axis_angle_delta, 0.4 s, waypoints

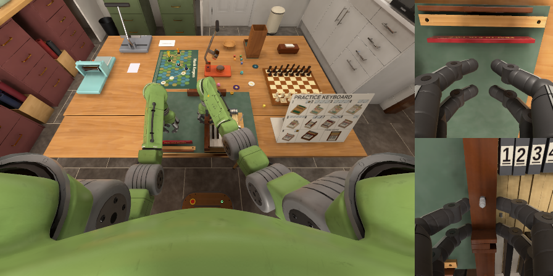R 580 2 863, -2 -1 -100, -1 -100 1, 25, tips 18 -21 146, 18 20 146, -18 20 146, -18 -21 146. L 480 199 928, 1 1 -100, 1 100 1, 14, tips 19 15 147, 18 -15 147, -18 -15 146, -18 15 146. Base. Head 0 63. Camera 97 1 1571, 45 0 -89, 0 -100 0

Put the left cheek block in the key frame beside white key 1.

right position: 0.0 0.0 0.0; rotation: 0.03 0.99 -0.15 0.3; gripper: 3.1; thumb: 0.0 -0.2 0.0; index: 0.0 0.4 0.0; middle: 0.0 0.3 0.0; ring: 0.0 -0.2 0.0
left position: 0.0 0.0 0.0; rotation: 1.00 -0.08 0.02 0.1; gripper: 1.4; thumb: 0.0 0.0 0.0; index: 0.0 0.0 0.0; middle: 0.0 0.0 0.0; ring: 0.0 0.0 0.0
base: 0.0 0.0 0.0
head: 0.0 -0.2
